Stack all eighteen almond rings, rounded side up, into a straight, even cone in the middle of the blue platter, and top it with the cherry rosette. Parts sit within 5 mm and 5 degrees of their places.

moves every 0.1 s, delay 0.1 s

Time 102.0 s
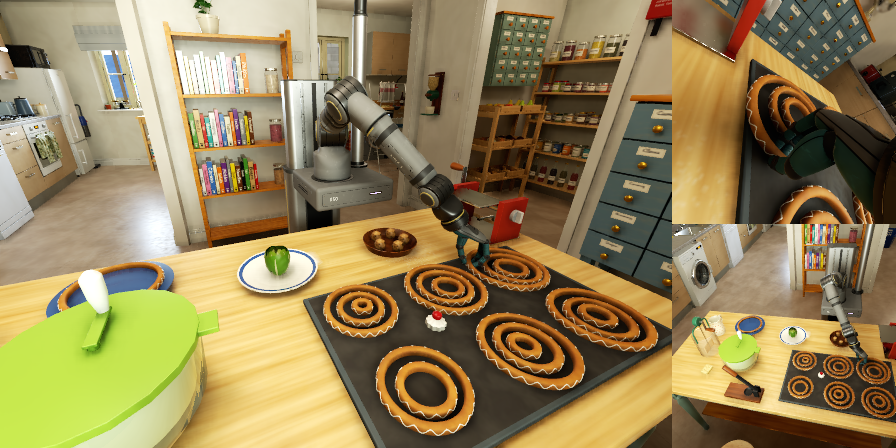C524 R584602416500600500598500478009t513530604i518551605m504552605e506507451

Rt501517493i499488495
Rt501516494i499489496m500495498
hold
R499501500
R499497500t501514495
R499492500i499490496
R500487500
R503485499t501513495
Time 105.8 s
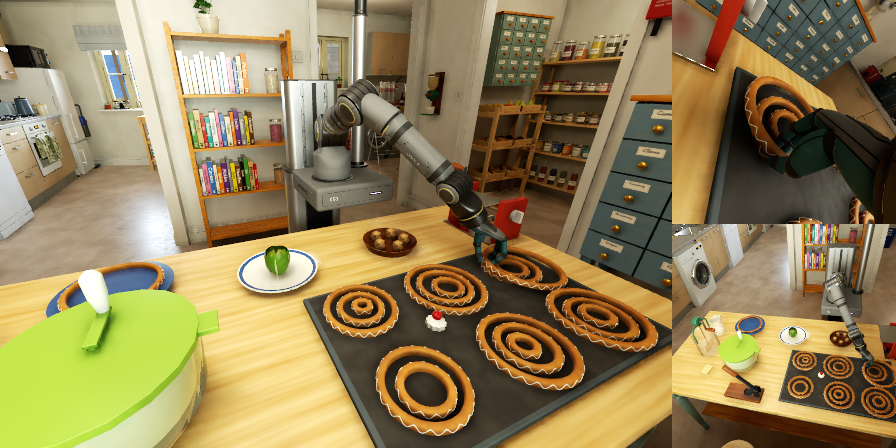C524 R594599414500600500598500478009t513529604i519550605m504551605e513508452

R499492500500499498500
R499486500499500497500
R498481500499501496500
R497474500499501495500
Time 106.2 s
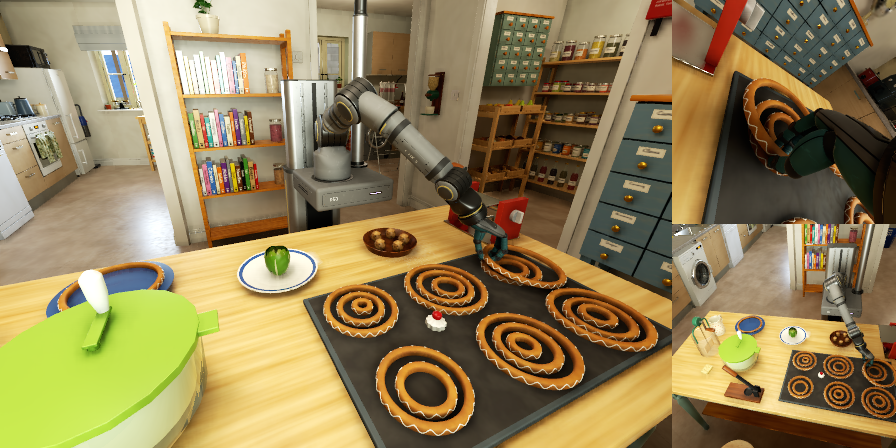C524 R594597414502600500598498479009t513529604i519550605m504551605e512507452

R494471501499502495500
R488472502499504496500
R480476503500507498500
R472480505501510500500
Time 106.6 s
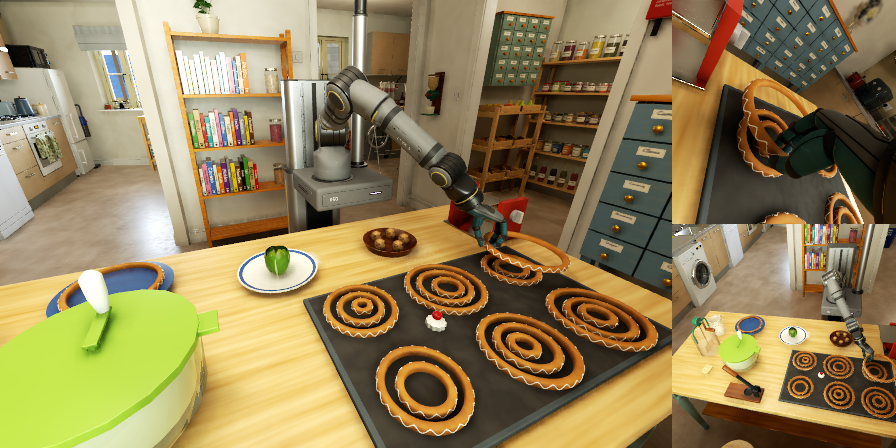C524 R591587414507600498597492475009t513529604i519550605m504551605e506501454

R465484506501513502500
R459485507502515504500
R455485507502517504500
R449483507503519504500
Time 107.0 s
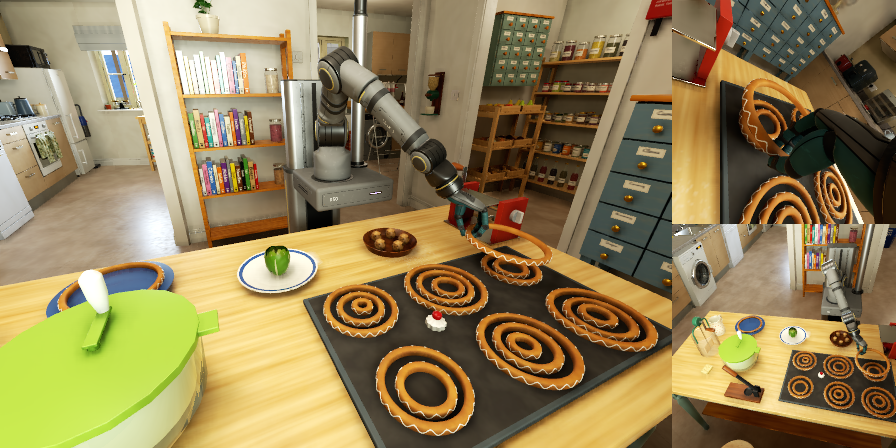C524 R578581416504600498591495460009t513529604i519550605m504551605e501490461

R444482507503522504500
R440481507503523505500
R438481506503524504500
R436481505503525504500
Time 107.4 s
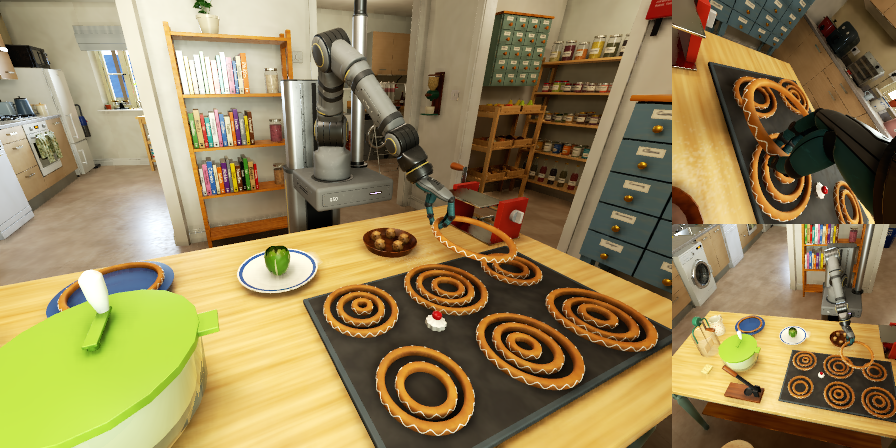C524 R558574419499600501578501437009t513529604i519550605m504551605e497477474

R435481504504525503500
R435481503503525502500t503519493
R435481502503525502500
R434482501503525502500
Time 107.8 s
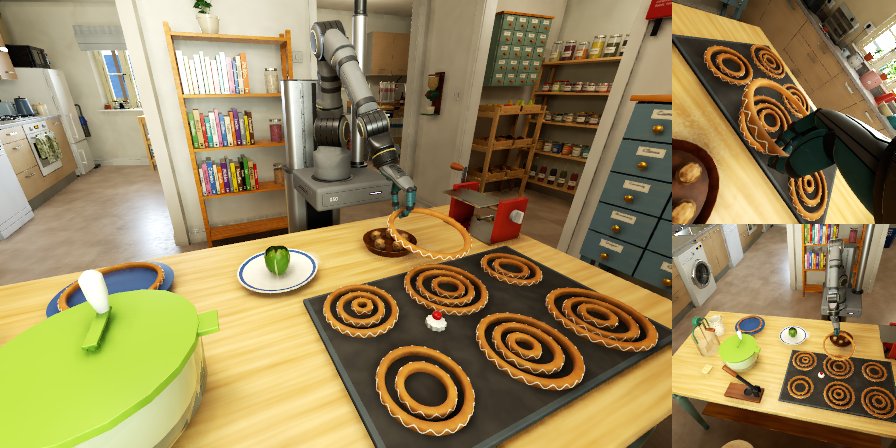C524 R535568420497600505554505416009t513529604i519550605m504551605e494470490

R434483500502525501500
R434483499501525501500
R434483498501525500500
R434485498501524500500
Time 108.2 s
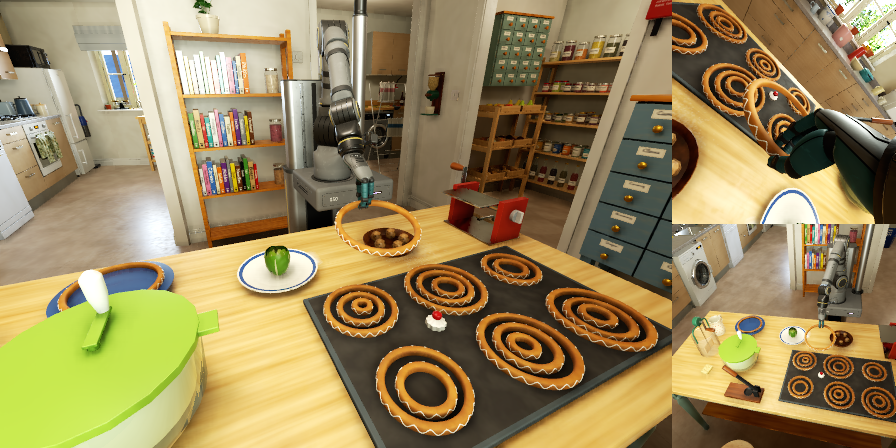C524 R511562420498600508526508404009t513529604i519550605m504551605e497467503

R434487496500525500500
R435491495499525501500
R435496494499525501500
R435501493499525501500
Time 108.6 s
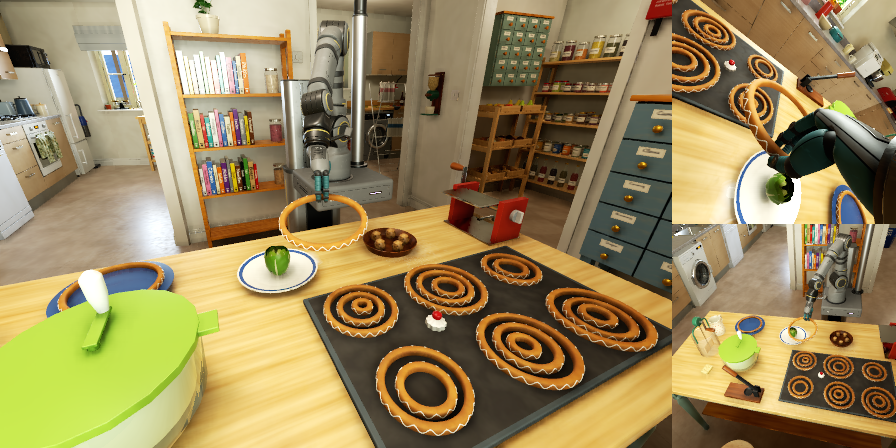C524 R491558419501600508499508400009t513529604i519550605m504551605e498467506

R435504492498525501500
R435506491497525501500
R436507490497525502500
R436508489496525503500
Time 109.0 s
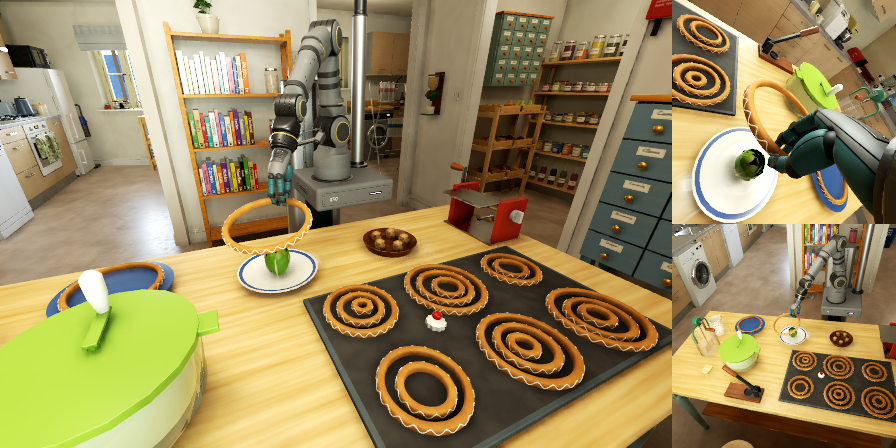C524 R465559416503600505465506407009t513529604i519550605m504551605e492467501

R436510488496525503500
R437514487495524504500
R437519486496524504500
R438524485496524505500
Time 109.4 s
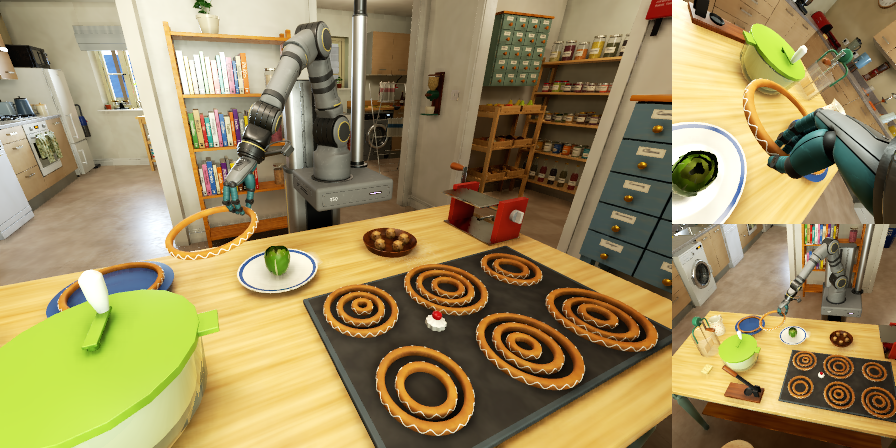C524 R445563412502600501441501419009t513529604i519550605m504551605e484470493

R438527484496525506500
R439528483496524507500e496532448
R441528482496523508500t503519493i498486494m500491496e495537449
R444527483496522508500
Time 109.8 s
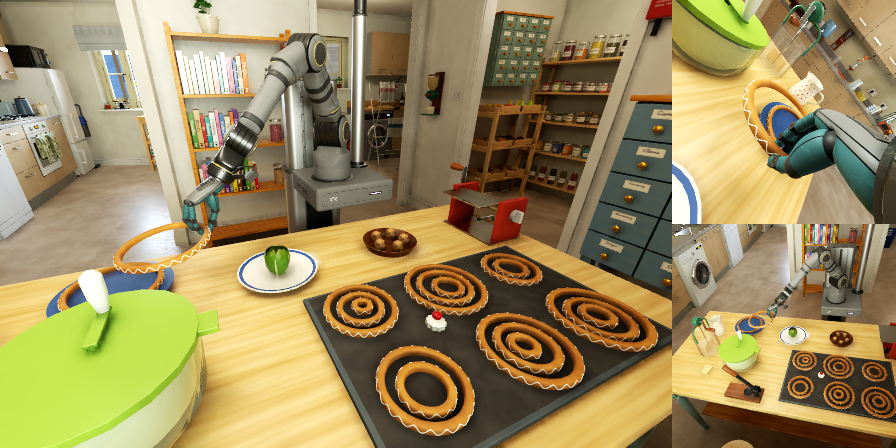C524 R420574406495600496417494444009t513529604i519550605m504551605e480479476

R450525483496520508500
R456522484497517507500
R463520485498514507500
R470518488499512506500
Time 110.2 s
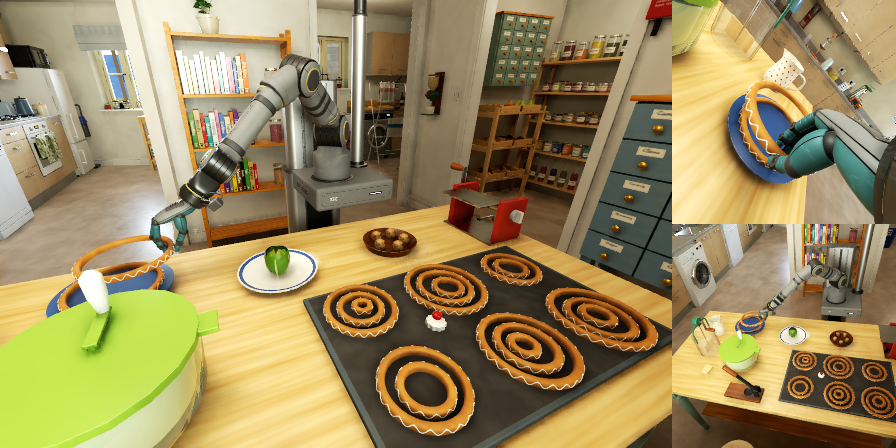C524 R404582401487599494408486464009t514529604i518550605m503551605e476493462

R477517490499510505500
R485514493499507504500
R490511495
hold
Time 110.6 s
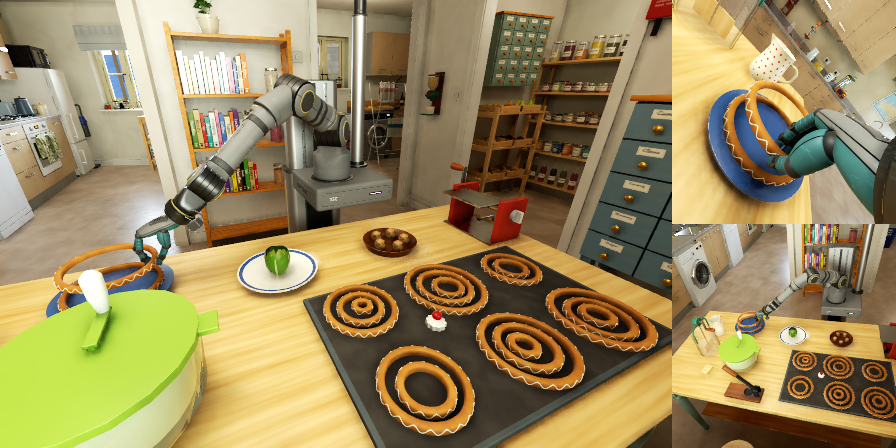C524 R394589397481598496405481477009t514529604i518550605m503551605e473504456

R498502498500501501500
hold
R500499500
R500499500
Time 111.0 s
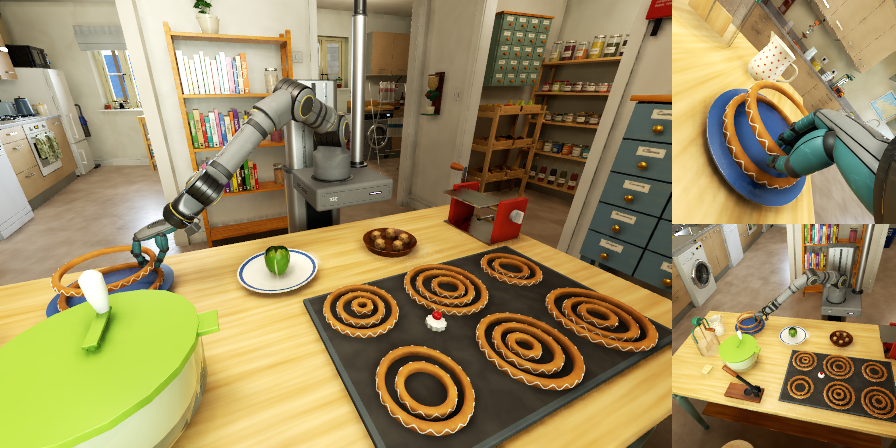C524 R393590396480598496405480478009t514529604i518550605m503551605e472507455

hold
R500503499500500498500
R500506498500500496500
R500508498501500495500
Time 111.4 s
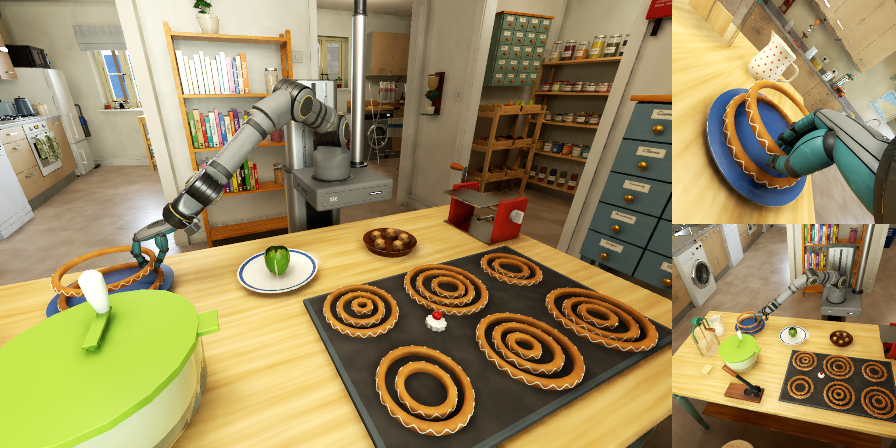C524 R393590396481598496404481478009t514529604i518550605m503551605e472507455

R501509497501500495500
R501509498501500496500
R501510499
R501510500
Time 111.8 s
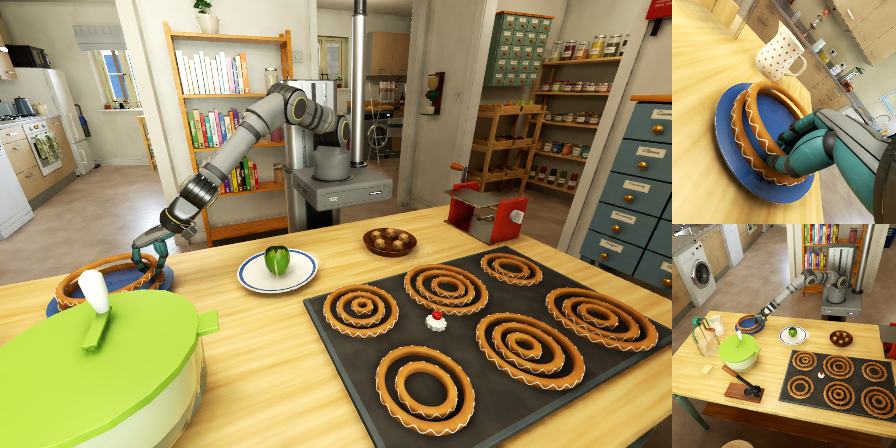C524 R393594396487599497403487478009t514529604i518550605m503551605e468509456

R500510500
R500506500
R500504500t501519493
R501501500
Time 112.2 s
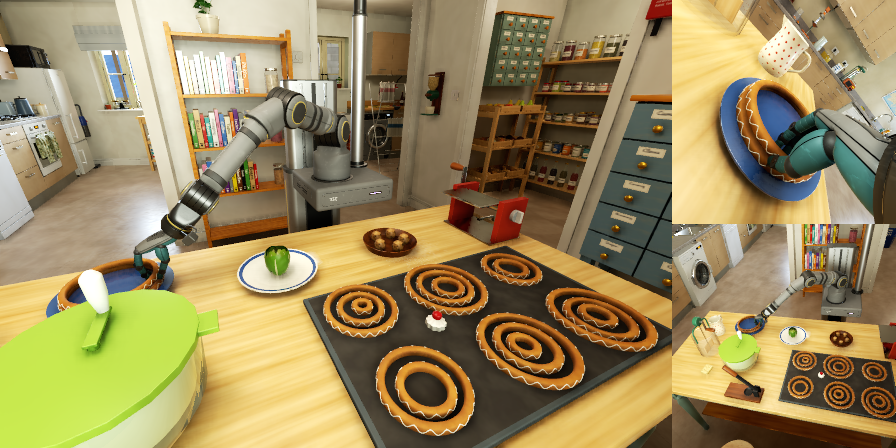C524 R393597396488599497403487478009t514529604i518550605m503551605e467511455

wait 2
Rt500509497i499493497m500496498
Rt500499500i500499500m500499500
Ri500501500m500501500
Rt500498500i500501500m500501500
Rt500498500i500502500m500502500
Rt500497500i500502500m500503500
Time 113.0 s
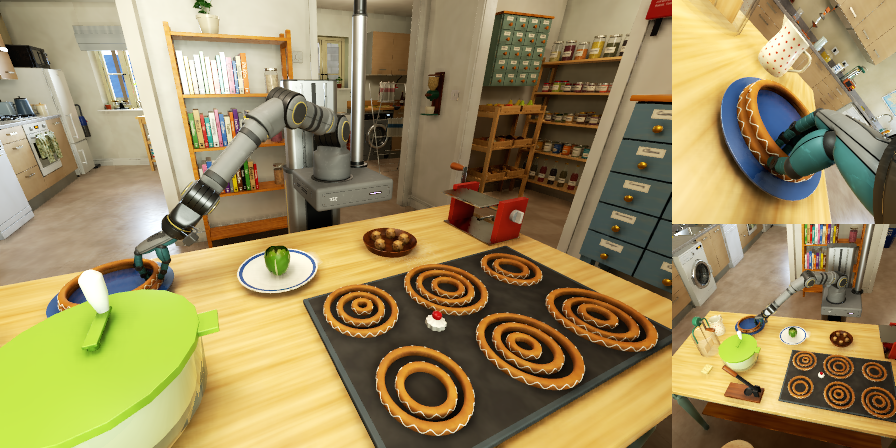C524 R394597396488599497403487478012t514528604i518552606m503553606e467511455

Rt500494500i500504499m500504499
Rt499494500m500503499
Ri500502500
Rt499499500
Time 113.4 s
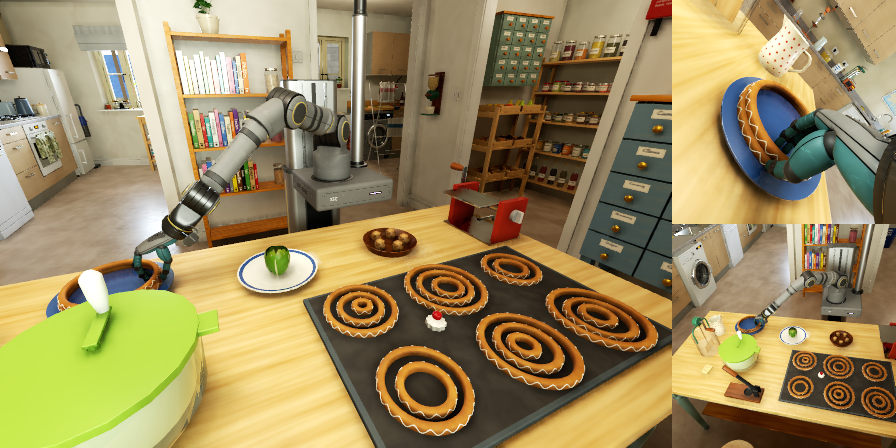C524 R394598396488599497403487478021t513522604i518556605m503556605e468511455

Rt500501500
Rt500501500
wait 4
R501500500
hold
hold
hold
R501494499500499500500
R502489498
R506481494500497500500
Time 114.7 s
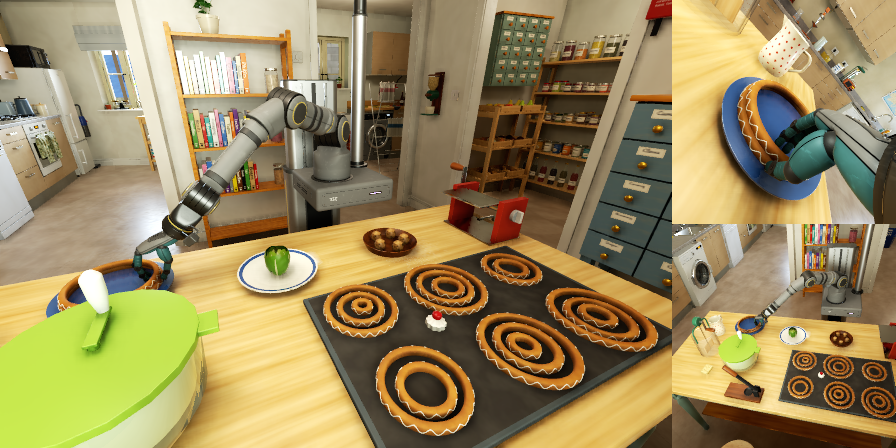C524 R394597396488599497403487478022t513522604i518556605m503557605e468511455

R513478489500494499500
R524480480500489499500
R533486472500485499500
R542491465501481499500
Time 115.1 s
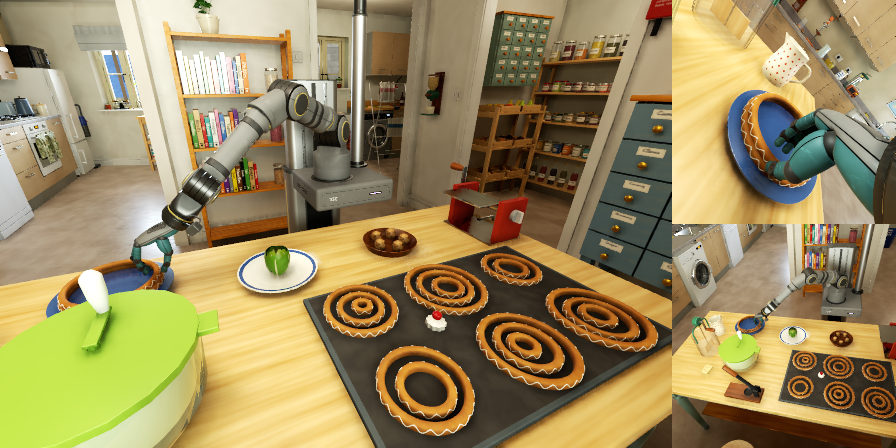C524 R397591393488599496404488473022t513522604i518556605m503557605e469506457

R546493464501479499500
R548494464500477499500e506493501
R548495467500477499500
R548495470500477499500
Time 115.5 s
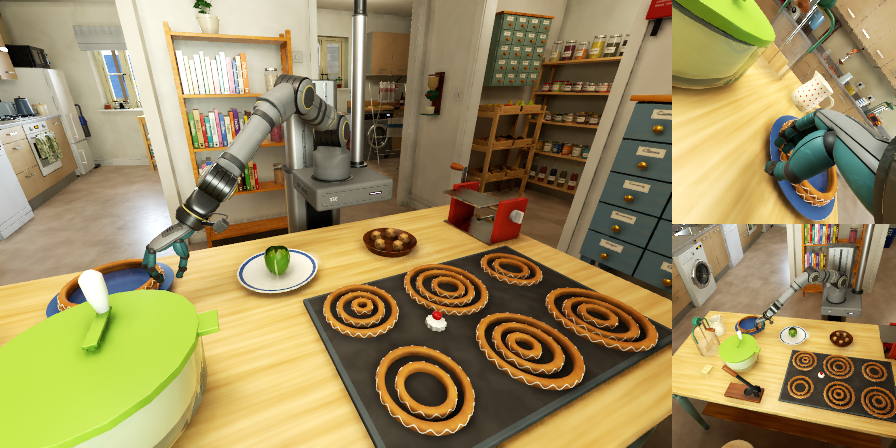C524 R412588381490599495413489451022t513522604i518556605m503557605e473503456

R548495473501477499500
R548496476501477499500
R547497478501477499500
R547497481501478499500
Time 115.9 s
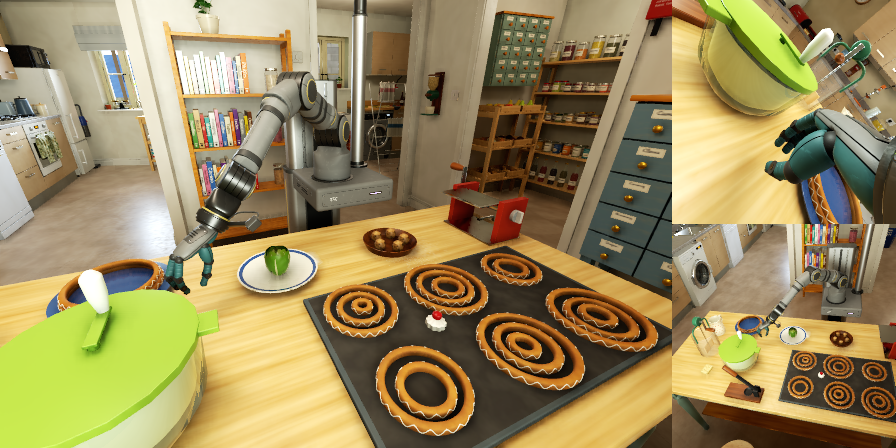C524 R431586370493600493433490426022t513522604i518556605m503557605e474501457

R548497484501478499500
R548497487501477499500
R548498489501477499500
R547498492501477499500
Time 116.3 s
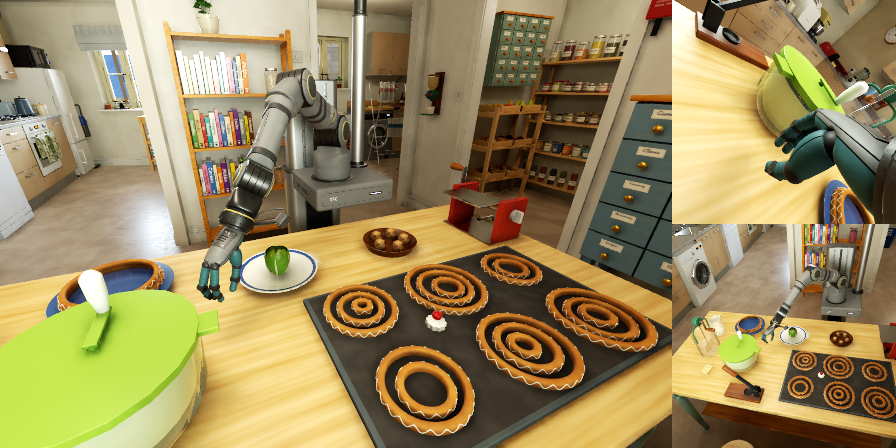C524 R447585364496600493453492412022t513522604i518556605m503557605e474500457

R548499495501478498500
R547499498501477499500
R547500500501477499500
R547500503501477499500
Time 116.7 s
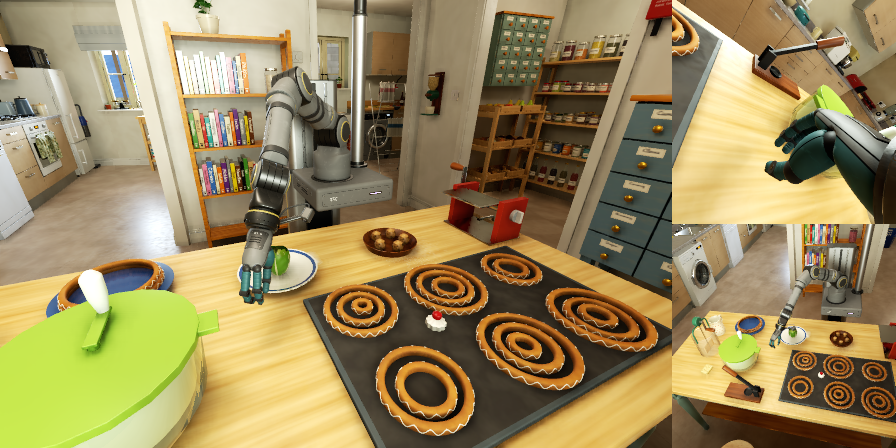C524 R466585362499600494483493402022t513522604i518556605m503557605e471500459

R547501506501478499500
R547501509501478500500e487507503
R547502511501477500500e487509502
R547502514502477500500e488509502
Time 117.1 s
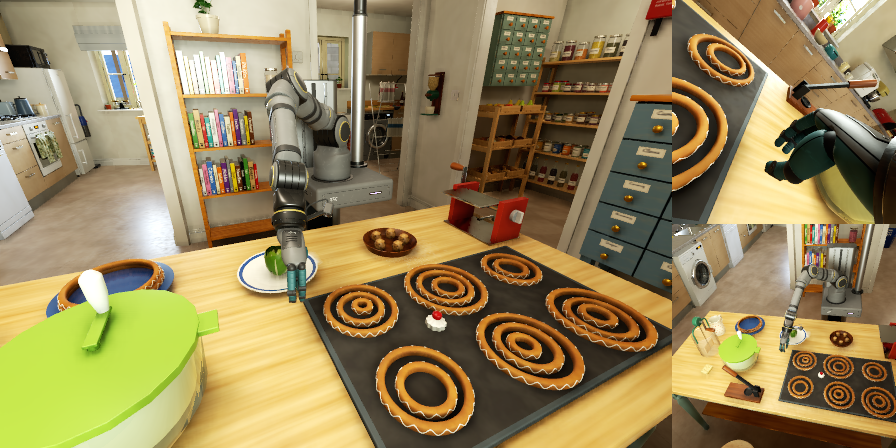C524 R483585364500600495512495401022t513522604i518556605m503557605e467502460

R547503517502477500500e491508501
R547503520501478500500
R547503522501478500500
R547503525501477500500
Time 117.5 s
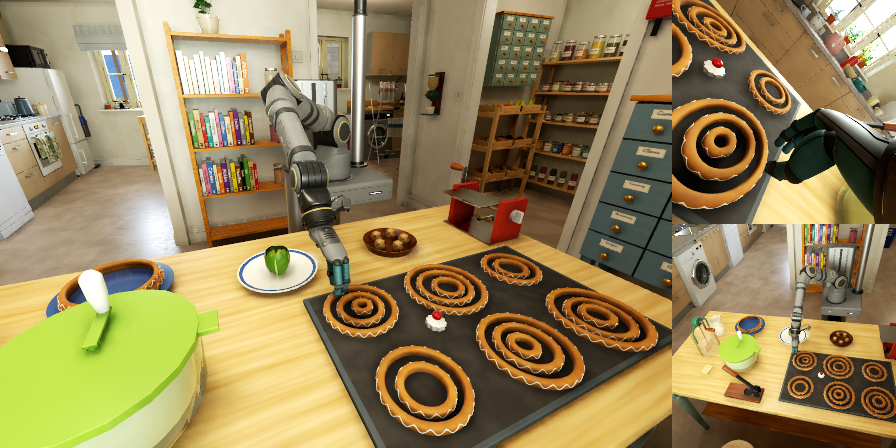C524 R500586370501600497539497408022t513522604i518556605m503557605e464504460

R548504528502477500500
R547504531502477500500
R547505533502477500500
R547505536501477500500e499508497
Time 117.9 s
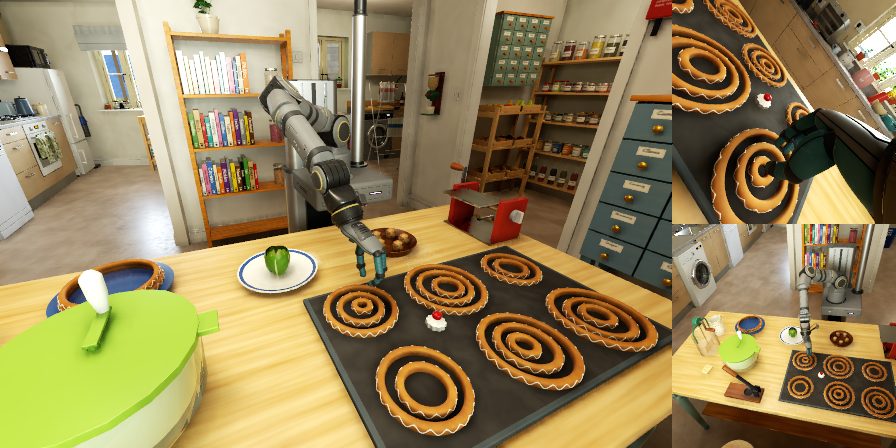C524 R515587378501600498561498421022t513522604i518556605m503557605e463506460

R546506538501478500500e500508496
R542507537501480500500e502507496
R536508533501483500500e504506495
R526508525501487500500
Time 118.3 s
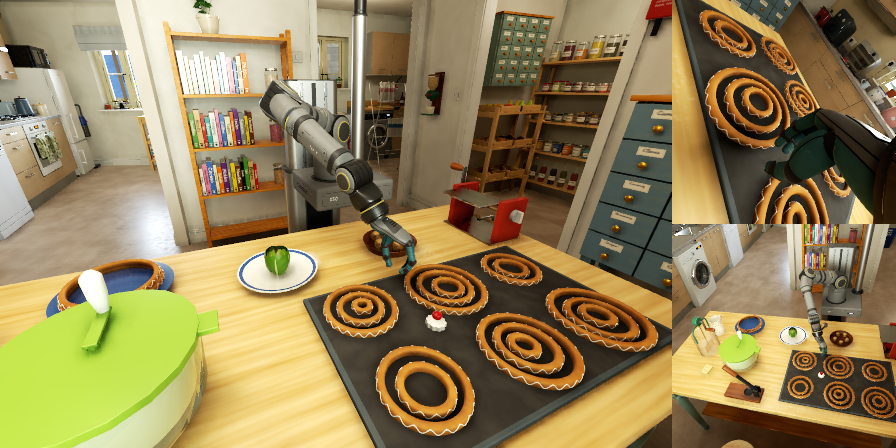C524 R534589393501600500582499443022t513522604i518556605m503557605e463508459

R517508517500491500500
R508505509
hold
hold
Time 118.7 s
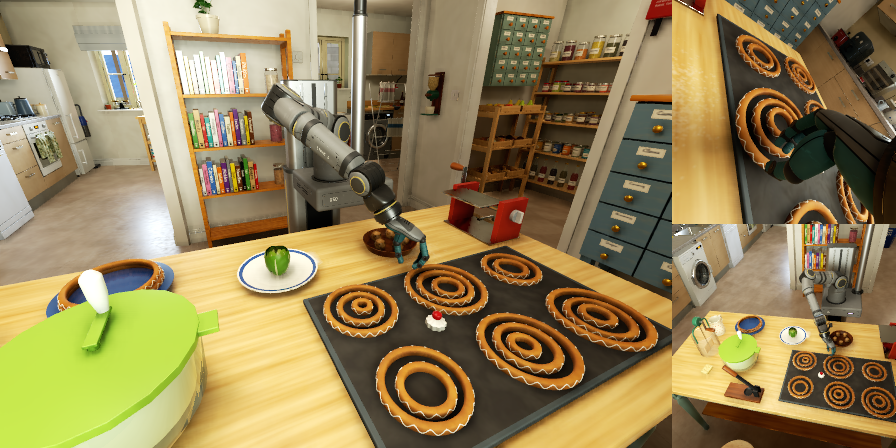C524 R541592401500600500589500454022t513522604i518556605m503557605e465510457

hold
R500500499
hold
R500505500
R499514500501500501500
R498520500
R499521500
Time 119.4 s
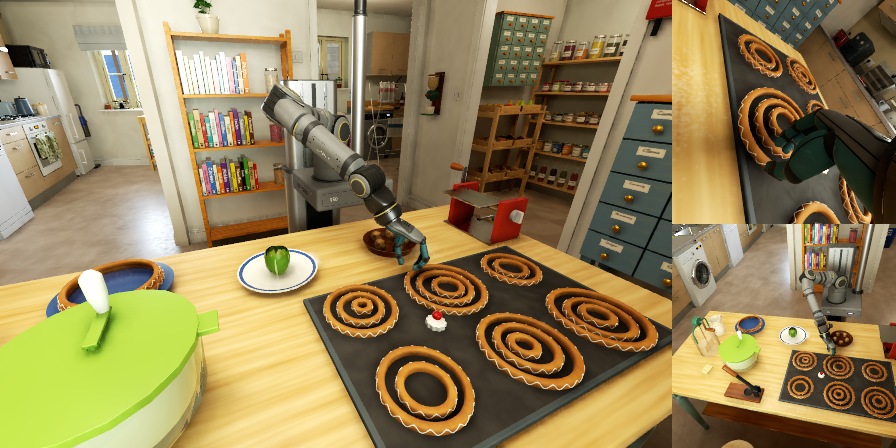C524 R541594401500600500589500454022t513522604i518556605m503557605e465511457

R498516501
R496510502
R495506502
R495504502
